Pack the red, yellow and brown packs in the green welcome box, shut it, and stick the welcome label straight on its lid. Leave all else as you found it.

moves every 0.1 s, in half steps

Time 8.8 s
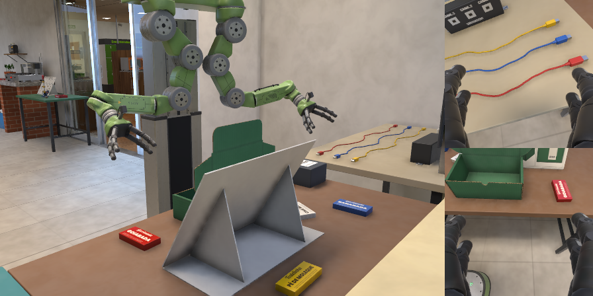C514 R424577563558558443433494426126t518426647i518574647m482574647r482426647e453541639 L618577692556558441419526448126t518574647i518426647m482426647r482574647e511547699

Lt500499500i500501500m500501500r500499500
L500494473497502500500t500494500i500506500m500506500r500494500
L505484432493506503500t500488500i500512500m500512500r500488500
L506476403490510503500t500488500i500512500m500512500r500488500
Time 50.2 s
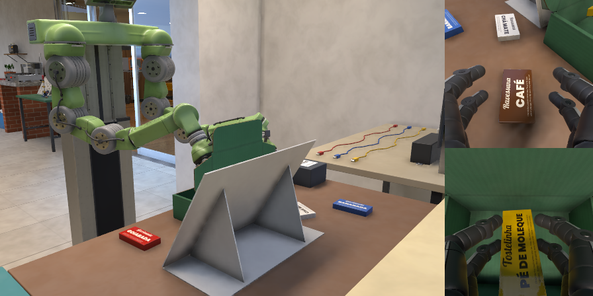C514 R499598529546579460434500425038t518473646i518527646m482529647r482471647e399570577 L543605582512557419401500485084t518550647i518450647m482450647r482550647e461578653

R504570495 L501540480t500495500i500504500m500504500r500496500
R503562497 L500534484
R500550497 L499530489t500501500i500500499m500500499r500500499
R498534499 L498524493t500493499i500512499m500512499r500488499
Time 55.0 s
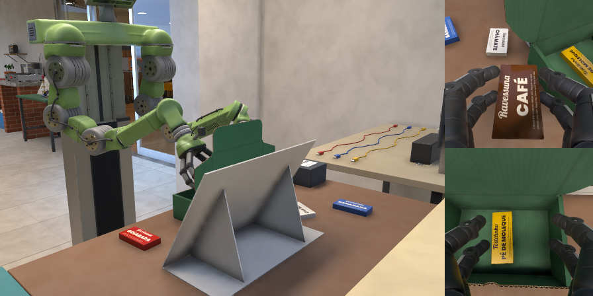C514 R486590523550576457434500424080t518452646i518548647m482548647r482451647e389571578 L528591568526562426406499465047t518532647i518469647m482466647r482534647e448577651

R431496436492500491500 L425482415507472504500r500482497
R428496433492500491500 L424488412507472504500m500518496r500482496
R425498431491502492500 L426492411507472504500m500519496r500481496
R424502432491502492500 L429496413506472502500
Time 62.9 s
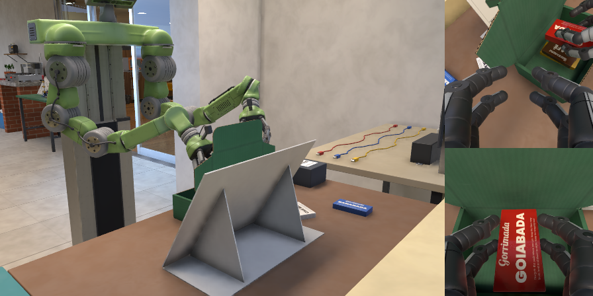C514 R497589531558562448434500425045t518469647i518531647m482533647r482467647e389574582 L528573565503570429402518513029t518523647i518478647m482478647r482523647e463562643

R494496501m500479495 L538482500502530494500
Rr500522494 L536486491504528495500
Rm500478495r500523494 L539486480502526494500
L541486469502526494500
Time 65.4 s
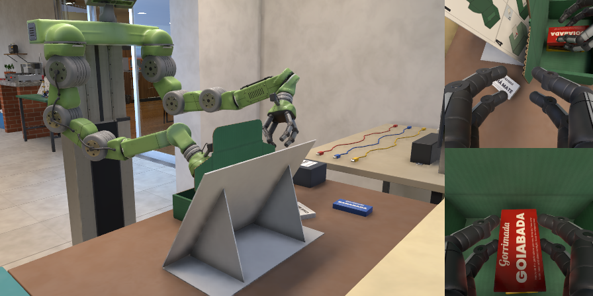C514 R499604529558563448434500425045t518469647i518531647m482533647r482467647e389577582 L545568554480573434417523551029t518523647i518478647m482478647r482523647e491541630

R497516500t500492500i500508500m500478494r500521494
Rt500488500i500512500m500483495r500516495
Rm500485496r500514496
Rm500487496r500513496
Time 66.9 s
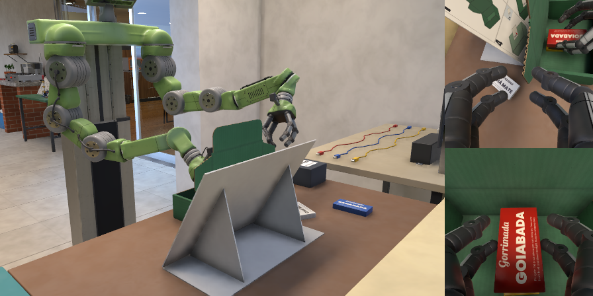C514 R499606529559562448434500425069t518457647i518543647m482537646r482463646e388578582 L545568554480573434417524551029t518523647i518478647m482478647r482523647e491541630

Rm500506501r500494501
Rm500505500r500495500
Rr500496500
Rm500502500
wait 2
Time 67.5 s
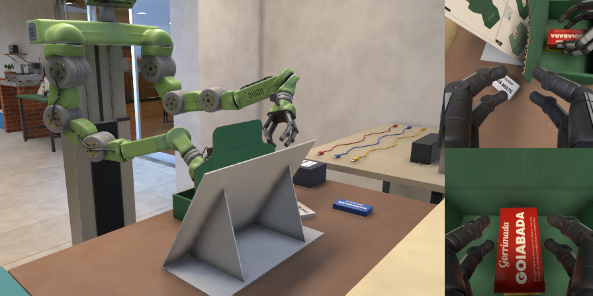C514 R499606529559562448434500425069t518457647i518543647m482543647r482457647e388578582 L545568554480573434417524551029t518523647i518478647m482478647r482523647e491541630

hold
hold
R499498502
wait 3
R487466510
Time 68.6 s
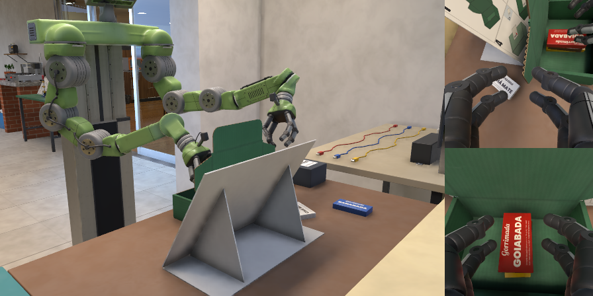C514 R494593531561562451437499422056t518464647i518537647m482537647r482463647e384576583 L545568554480573434417524551029t518523647i518478647m482478647r482523647e491541630

R455462466495474506500t500512500i500488500m500488500r500512500
R454470458495470503500t500504499i500494499m500494499r500506499
R456472456495470503500t500516495i500477493m500477493r500523493
R456474456493470505500t500503500i500497500m500496500r500503500
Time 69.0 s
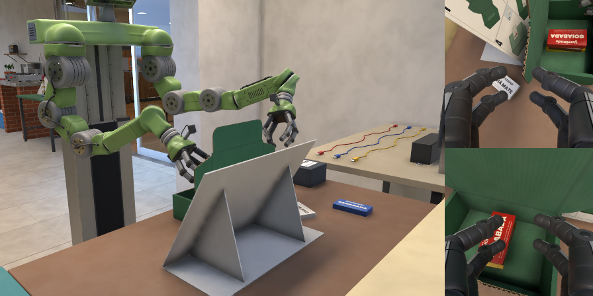C514 R485587523568563462455494411032t518476646i518524645m482524646r482476645e378575581 L545568554480573434417523551029t518523647i518478647m482478647r482523647e491541630

R457474457493470505500t500508498i500489497m500489497r500511497
R457476457495468506500t500496502i500507503m500507503r500493503
R456474456495468506500 L497498500
R454474455493468505500t500496502
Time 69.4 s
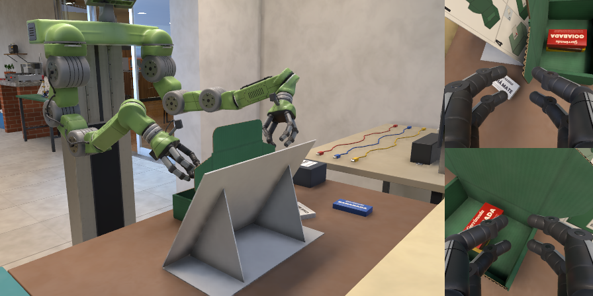C514 R476581514573564475477489403025t518479646i518520646m482520646r482480645e378573577 L545568554480573434417524551029t518523647i518478647m482478647r482523647e491541630

R455472453495468503500
R458474450495466506500
R464472450493466505500
R471474453493466505500
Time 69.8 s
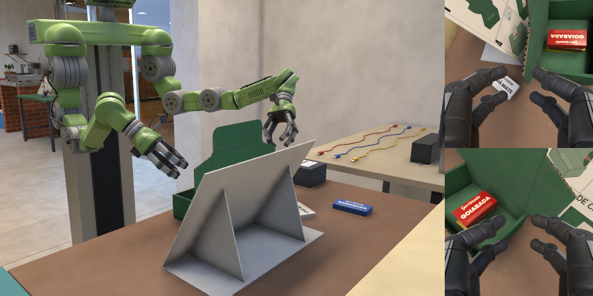C514 R467576504575566490502484401030t518477647i518523646m482523646r482477646e380568567 L545568554480573434417524551029t518523647i518478647m482478647r482523647e491541630

R478476454495468506500
R489478457495470506500
R499482460495472503500
R508484462495472503500
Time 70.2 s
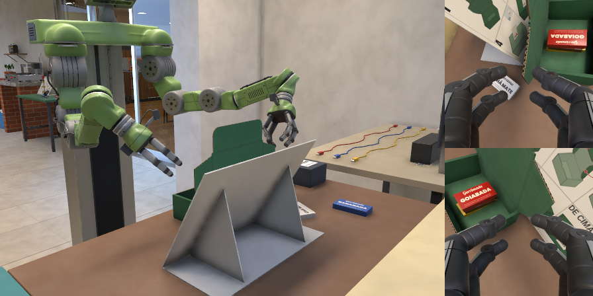C514 R465572495573568505525480405030t518477647i518523646m482523646r482477646e384560554 L545568554480573434417524551029t518523647i518478647m482478647r482523647e491541630

R516484464495474503500
R528486463493474505500
R537488461493474505500
R544488461493472505500
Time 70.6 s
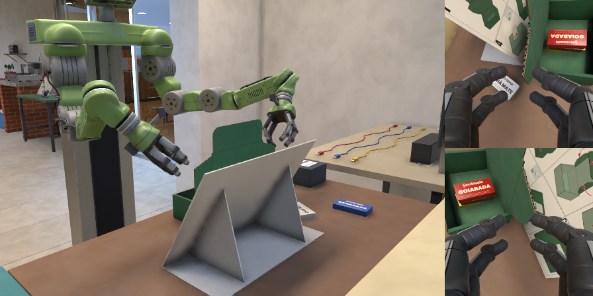C514 R470569487569571517544478413030t518477647i518523646m482523646r482477646e392550540 L545568554480573434417524551029t518523647i518478647m482478647r482523647e491542630

R543488463493474505500
R526490477496484502500
R508494494
hold
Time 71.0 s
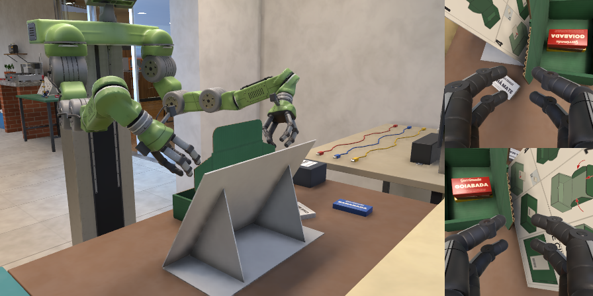C514 R477568481564573524556477420030t518477647i518523646m482523646r482477646e398541531 L545568553480573434417523551029t518523647i518478647m482478647r482523647e490542630

hold
hold
hold
R502500501
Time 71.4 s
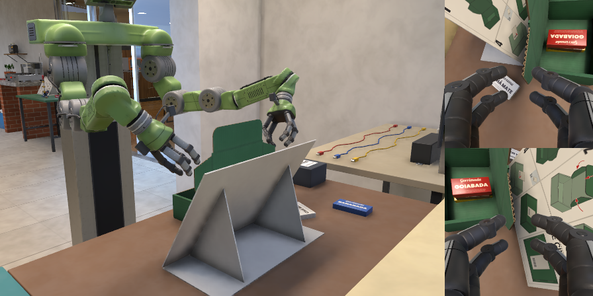C514 R476568482564573524556477420030t518477647i518523646m482523646r482477646e398541532 L545568554480573434417524551029t518523647i518478647m482478647r482523647e491541630

R500500503
hold
hold
hold
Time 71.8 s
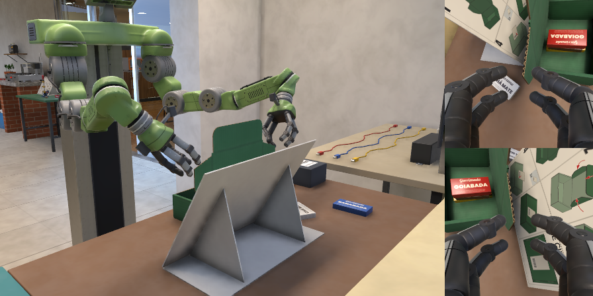C514 R477568482565573524555477420030t518477647i518523646m482523646r482477646e398542532 L545568554480573434417524551029t518523647i518478647m482478647r482523647e491541630

R499498502
R504508508t500501500m500499500 L493508496t500498499i500503499m500502499r500498499
R514526521502500501500t500505499i500494499m500494499r500506499 L482526488502500501500t500495499i500508498m500508498r500492498
R520538529t500502500i500498500m500498500r500501500 L474538479503500503500t500495500i500505500m500505500r500495500
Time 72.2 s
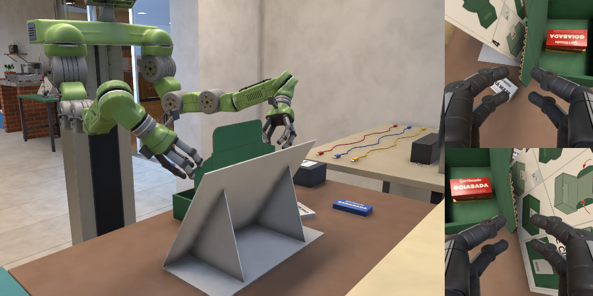C514 R479572484564573524556478420025t518480646i518521646m482520646r482479646e398543533 L542571552480573435417523551022t518520646i518482646m482481646r482519646e489543629

R522542531503500503500t500505500i500496500m500496500r500504500 L472542477i500504501
R520538526t500504501i500496501m500496501r500503501 L475538480502502501500t500497501i500502501m500503501r500498501
R517532524500498503500t500505500 L480532481502502501500t500498499i500503499m500503499r500497499
R510522516500498503500i500496500r500504500 L485520487500502503500t500494498i500510496m500509497r500491497
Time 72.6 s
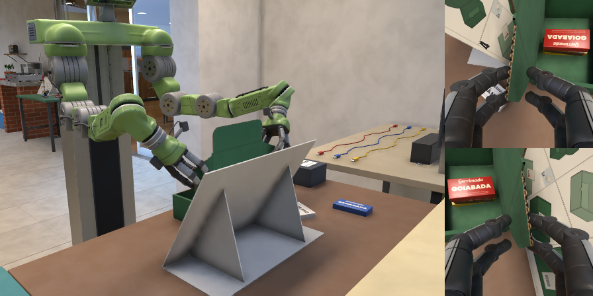C514 R483580489562574525557480420016t518484647i518517647m482516647r482482647e400548536 L538579547478574436417521552015t518516646i518485646m482485646r482516646e487547627

R505508509t500505498i500494498m500494498r500506498 Lt500499500i500502500m500501500r500499500
Rt500501500i500499500m500499500r500502500 L497500500500500500500t500496499i500506498m500506498r500495498
Rt500499500 Lt500493498i500510497m500510497r500491497
Rt500503501i500497501m500496501r500503501 Li500510496m500510496
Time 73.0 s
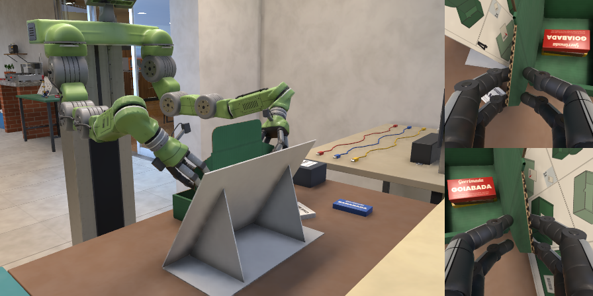C514 R484580490562574526557480420013t518486646i518515647m482514647r482485646e401548536 L537580547477574436417520552001t518510644i518493644m482492644r482509644e487548627

R497498500i500496500m500495500r500504500 Lt500493497i500510496m500510496r500490496
Ri500495500m500494500r500505500 Li500509496r500491496
Rt500505500i500494500m500494500r500505500 Lt500495498
Rt500505500i500495500m500494500r500505500
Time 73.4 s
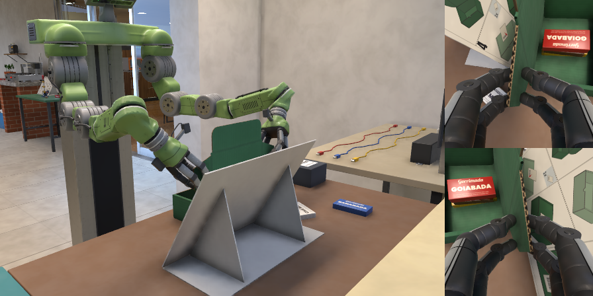C514 R483580490562574526557480420002t518491647i518509647m482509647r482490647e401548536 L537580547477574436417520553000t518509644i518494644m482493644r482508643e487548627

Rt500501500i500495500m500499500r500505500
Rt500502499i500498499m500497498
Rt500506497i500493497m500491496r500506497
Rt500511495i500487493m500484493r500512494
Rt500513493i500483491m500480490r500516491
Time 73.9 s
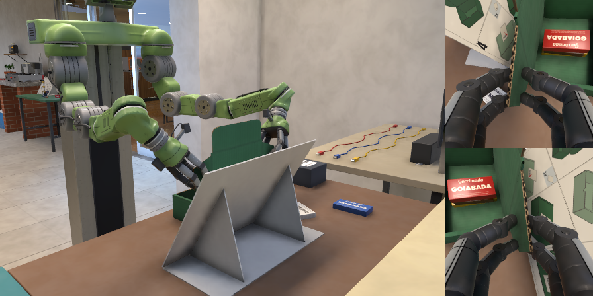C514 R484580490562574526557480420000t518492647i518507646m482507647r482493646e401548536 L538580547477574436417520553000t518509644i518494644m482493644r482508643e487547627

Rt500513494m500482491
Ri500484492
Rt500512495
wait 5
R496496502 L496496502
R496494502
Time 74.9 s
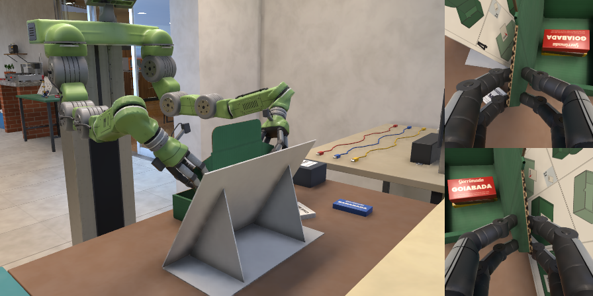C514 R483580490562574526557480420000t518493647i518507646m482507647r482493646e401548536 L537580547477574436417520553000t518509644i518494644m482493644r482508643e487547627

hold
hold
hold
R495498506500516500500 L492500506500484500500
R490498512500532500500 L485500509500470500500
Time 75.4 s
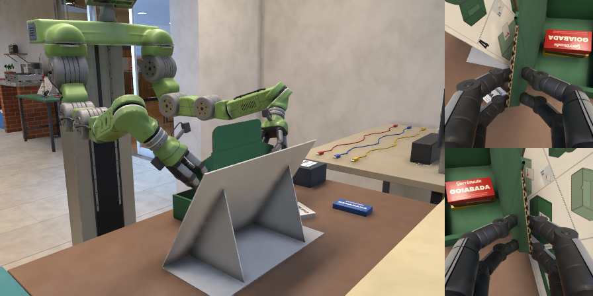C514 R483580490564574521551480416000t518493647i518507646m482507647r482493646e400549538 L537580547482574435413520546000t518509644i518494644m482493644r482508643e485549628

R488498518502536501500 L481498510502464501500m500508496
R489494520504536501500 L481496510502464504500r500492497
R492496519506536502500 L482496509501464506500m500509496
R493500518507536504500 L482500506502464507500
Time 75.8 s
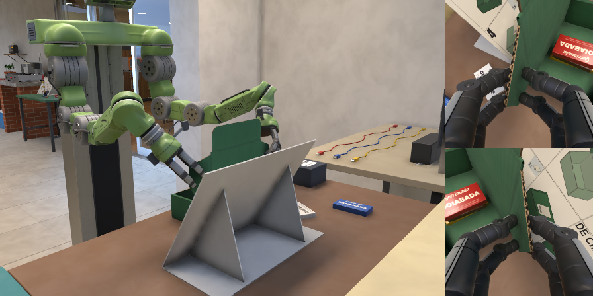C514 R481580493566575506527484405000t518493647i518507646m482507647r482493646e395556547 L534580549498574433404517522000t518509644i518494644m482492644r482507643e475556632

R496500517509536502500 L480500502502464510500i500508496
R496498520512536502500 L479498501501464511500r500494497
R498498522512534502500 L477498502501466511500
R499498523513534500500 L477498499500466513500
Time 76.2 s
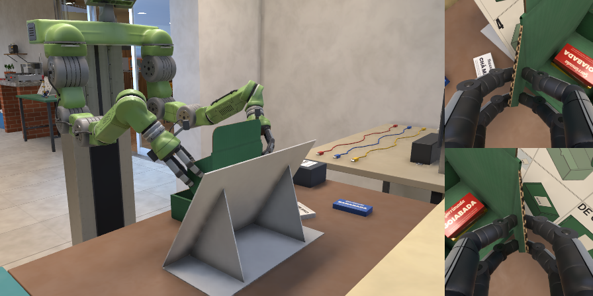C514 R480580496565576494502491400000t518493647i518507646m482507647r482493646e393559554 L530580550509576435400509497000t518509644i518494644m482492644r482507643e468559634

R501498524514534499500 L478498498499466514500
R502498523514534499500 L478498495499466514500
R502498523514534496500 L478500495497466513500
R502500523512534494500 L477500494493466512500i500507497
